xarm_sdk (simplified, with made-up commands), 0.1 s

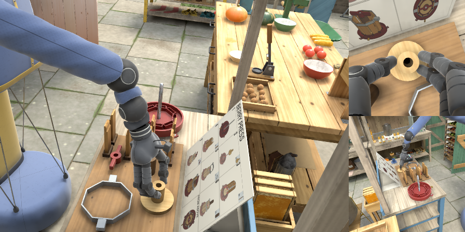R 939 -403 939, 37 -8 -93, -20 -98 0, 38, tips 0 -30 177, 15 30 178, -15 30 178. Base. Camera 1111 -1066 1689, -18 80 -58, 95 29 10
arm.set_servo_cartesian([938.5, -402.6, 939.4, 179.7, -22.2, -11.2])
arm.set_gripper_position(214)
arm.move_thumb(0.0, -30.4, 176.6)
arm.move_index(15.2, 30.4, 178.3)
arm.move_middle(-15.2, 30.4, 178.3)
base.move(0.0, 0.0, 0.0)

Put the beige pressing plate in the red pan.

arm.set_servo_cartesian([938.3, -402.4, 939.7, 179.7, -22.2, -11.2])
arm.set_gripper_position(162)
arm.move_thumb(0.0, -25.4, 176.6)
arm.move_index(15.2, 24.5, 178.3)
arm.move_middle(-15.2, 24.4, 178.3)
